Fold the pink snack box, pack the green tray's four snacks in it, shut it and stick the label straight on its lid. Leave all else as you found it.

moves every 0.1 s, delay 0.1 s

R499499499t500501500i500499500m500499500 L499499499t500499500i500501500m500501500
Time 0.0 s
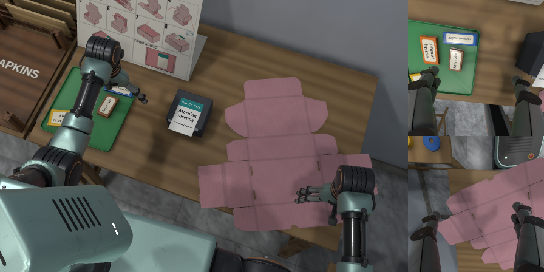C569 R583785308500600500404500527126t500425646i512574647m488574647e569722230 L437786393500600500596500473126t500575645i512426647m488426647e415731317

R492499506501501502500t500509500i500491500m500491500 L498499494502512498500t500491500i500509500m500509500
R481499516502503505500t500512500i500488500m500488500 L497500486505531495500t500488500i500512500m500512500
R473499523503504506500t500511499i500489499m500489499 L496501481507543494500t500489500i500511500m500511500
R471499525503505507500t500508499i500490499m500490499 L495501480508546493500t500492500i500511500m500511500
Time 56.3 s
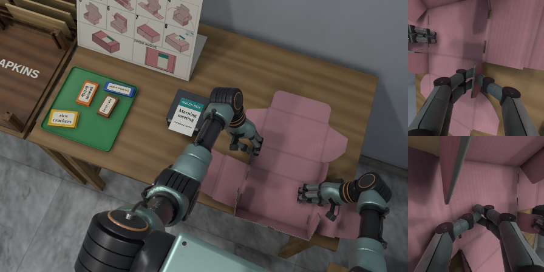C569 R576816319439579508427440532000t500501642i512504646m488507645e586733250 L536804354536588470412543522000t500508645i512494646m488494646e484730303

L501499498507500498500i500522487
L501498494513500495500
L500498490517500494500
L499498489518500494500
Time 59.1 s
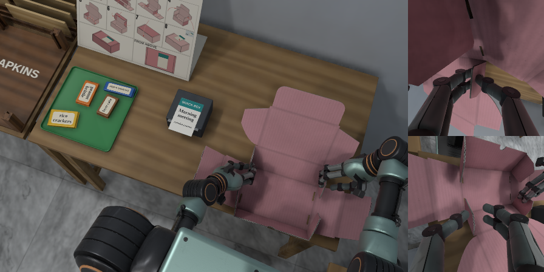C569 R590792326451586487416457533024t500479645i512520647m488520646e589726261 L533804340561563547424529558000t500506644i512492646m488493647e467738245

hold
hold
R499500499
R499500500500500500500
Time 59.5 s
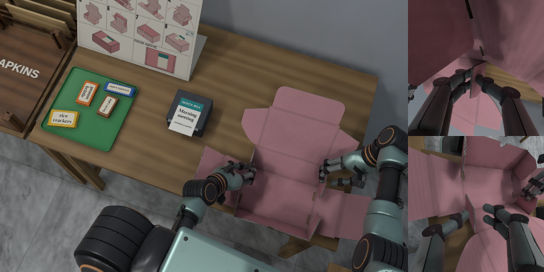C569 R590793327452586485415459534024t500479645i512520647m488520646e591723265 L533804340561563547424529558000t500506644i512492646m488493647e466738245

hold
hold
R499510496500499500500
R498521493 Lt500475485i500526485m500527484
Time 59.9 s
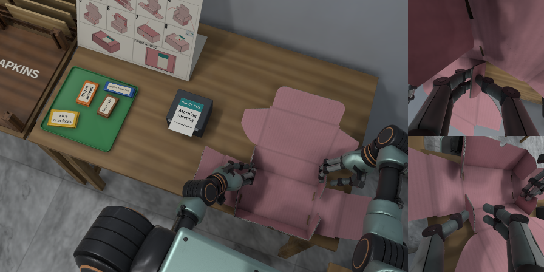C569 R590793328452586484415459533024t500479645i512520647m488520646e591723265 L533804340561563547424529558000t500506644i512492646m488493647e466738245

R497526491499499500500
R498523492
R499514494500499500500
hold
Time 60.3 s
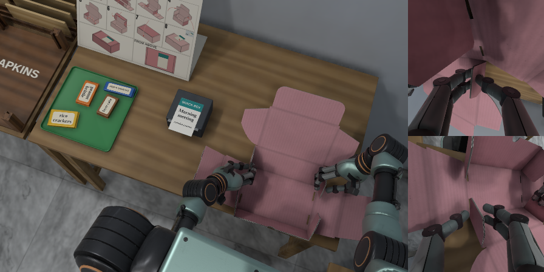C569 R589804324452586483415459532024t500479645i512520647m488520646e591722266 L533804340561563547424529558000t500506644i512492646m488493647e466738245

hold
R499500500t500504500i500496500m500497500
Ri500495500m500496500
Rt500505500
Rt500504500i500495500m500496500
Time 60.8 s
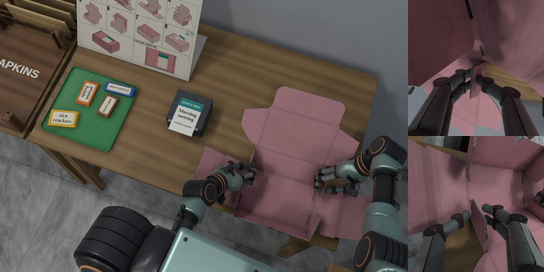C569 R589804324452586483415459532019t500482645i512518647m488518646e591722266 L533804340561563547424529558000t500506644i512492646m488493647e466738245

Rt500504500i500495500m500496500
Rt500504500i500495500m500496500
Rt500504500i500495500m500496500
Rt500504500i500495500m500496500
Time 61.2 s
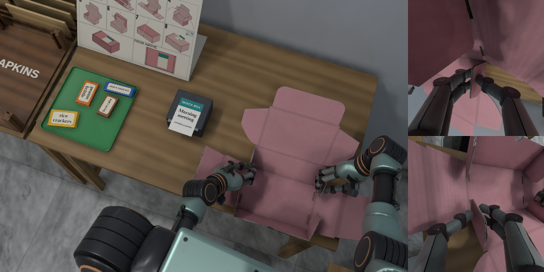C569 R589804324452586483415459532009t500487645i512512647m488514646e591722266 L533804340561563547424529558000t500506644i512492646m488493647e466738245

Rt500504500i500495500m500496500 Lt500476486i500526484
Rt500504500i500495500m500496500
Rt500499500i500499500m500496500
Rt500499500m500495500
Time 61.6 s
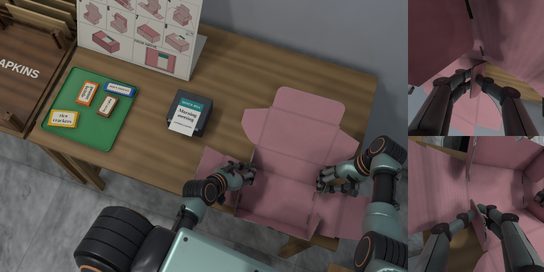C569 R589804324452586483415459532002t500490646i512508647m488510646e591722266 L533804340561563547424529558000t500506644i512493646m488493647e466738245

Rt500512494i500490495m500492496
Rt500524487i500481491m500485492
Rt500532480i500475486m500478487
Rt500530481
hold
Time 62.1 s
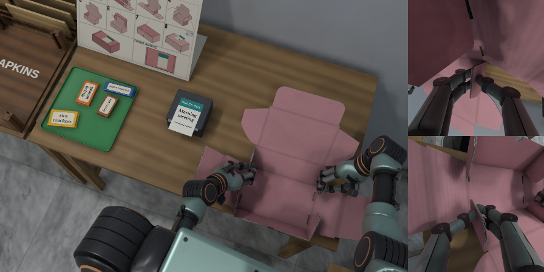C569 R589804324452586483415459532000t500493644i512506646m488507646e591722266 L533804340561563548424529558000t500506644i512493646m488493647e466738245

Rt500528482
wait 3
R499499499
R499498498
R499498498
hold
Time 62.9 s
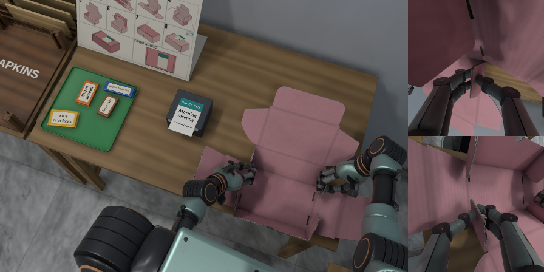C569 R589804323452586483415459532000t500493644i512506646m488507646e591723265 L533804340561563548424529558000t500506644i512493646m488493647e466738245

R499499500
Lt500477487i500527484m500528483
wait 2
R496501499503500500500 L499507497
R493502498505500499500 L498508496
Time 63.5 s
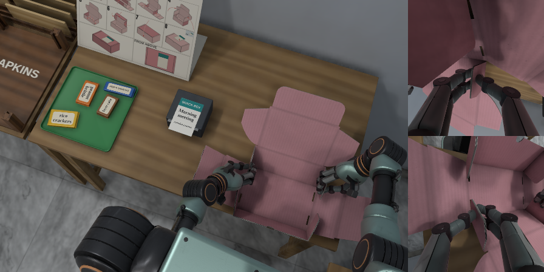C569 R588803323452586483415459532000t500493644i512506646m488507646e591723265 L533804340561563548424529558000t500506644i512493646m488493647e466738245

R493503496507500498500 L498509495
R495502496507500498500 L498509495t500481490i500522487m500523487
Ri500474485 Lt500493497i500509496m500509496
R497501499502500500500 Lt500501500i500499500m500499500
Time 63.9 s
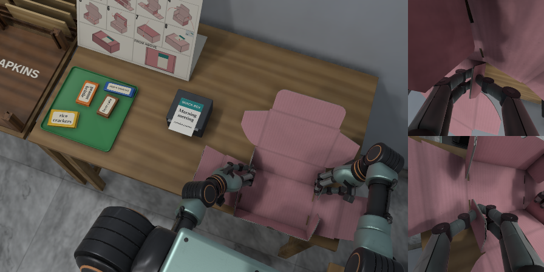C569 R587804322455589491413459529000t500493644i512507647m488506646e586729257 L533805339561563548424529559000t500507644i512493646m488493647e466738245

L500507498t500502500i500498500m500499500
Lt500504500i500498499m500498499
Lt500502500i500499499m500499499
Lt500503500i500498500m500498500
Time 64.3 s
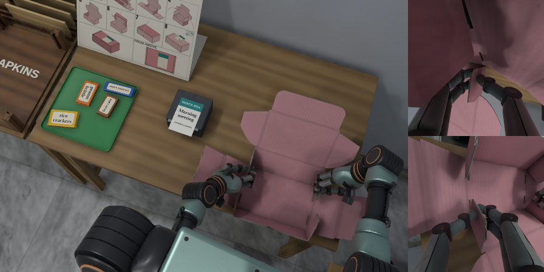C569 R587805323455589492413459528000t500493644i512507647m488506646e586730256 L533807339561564547424529558002t500509644i512490647m488490647e466738245

R497503495506499499500 L499500499t500507501i500495500m500494500
R496505492512499497500 L499497498t500507501i500496500m500495500
R496507490515500496500t500527483i500473484 L497480493t500507501i500494500m500493500
R496507490515500495500 L494460487499500500500m500496500
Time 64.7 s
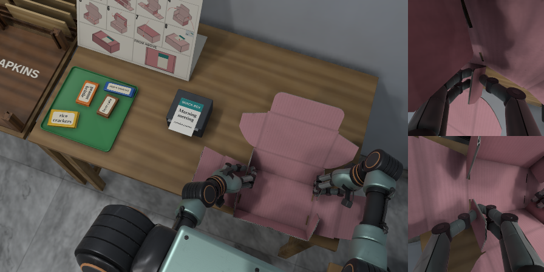C569 R586805321458591501412459523000t500493644i512507647m488507646e581735247 L532806338561564546424529559014t500516645i512485646m488485646e466738243

R496508490516500495500 L481454487492502499500t500505500i500495500m500495500
R496509491516500496500 L468460489482504497500t500504500i500496500m500496500
R496510492515500496500 L461468492474503496500t500504500i500495500m500495500
R496510493515499495500 L462475495469500496500t500504500m500496500
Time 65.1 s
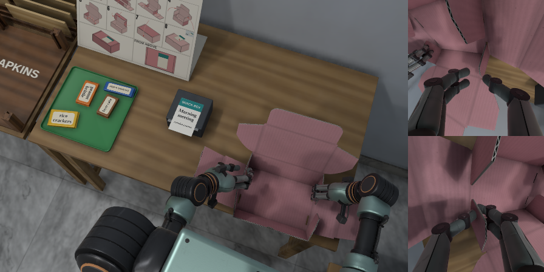C569 R585807318464591521409461515000t500493644i512507647m488507646e575740233 L523789332564570533427541555025t500522645i512480646m488480646e448736245

R497511494515499495500 L472486500466493496500t500504500i500496500m500496500
R498511494514500495500 L484496503463486496500t500504500i500496500m500496500
R500508495510500497500 L492503504461482497500
L496505504462480497500t500503500i500496500m500496500
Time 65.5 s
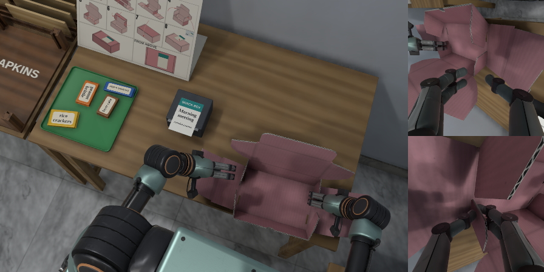C569 R584810317471587539406466507000t500493644i512507647m488507646e571741222 L513784332566575505425564517034t500526645i512475646m488475647e435734262

L497506505462479497500
R500504498 L497508506462478497500t500504500i500496500m500497500
L497508506463478498500m500498500
Rt500526484m500477487 L498508505463478498500t500503500i500497500m500497500
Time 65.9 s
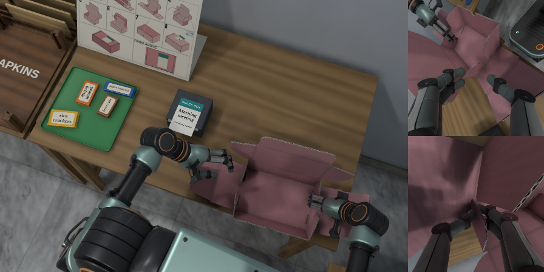C569 R584810317471586541406466506000t500493644i512507646m488507646e571741222 L512787334570570485431560458041t500530645i512471646m488471647e437735273

L499509505462478498500
L499509504463479498500t500503500i500497500m500496500
L499509504462478498500
L498509504464478498500m500498500
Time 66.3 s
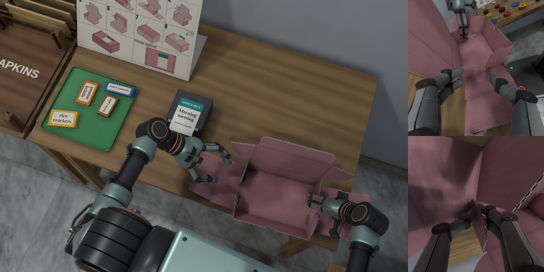C569 R584810317471586541406466506000t500493644i512507646m488507646e571741222 L511790335577558474450530419046t500532645i512469646m488469647e439735279

L499506502477486499500
L500502500491495500500
hold
hold
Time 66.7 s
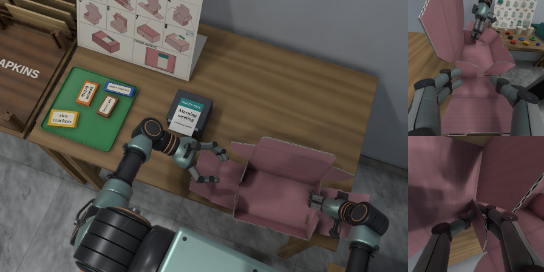C569 R584810317471586541406466506000t500493644i512507646m488507646e571741222 L511793336584547472468499405049t500534645i512467646m488467647e442735282

hold
L500499499
L500498498
L500497496
hold
